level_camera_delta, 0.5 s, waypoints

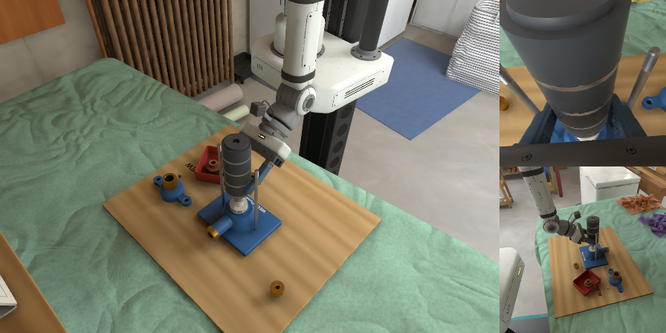R -24 594 546, -56 58 -59, -72 1 69, 58. Camera 1538, 0 71 70, 100 0 0

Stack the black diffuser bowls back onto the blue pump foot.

R501560500500500500490
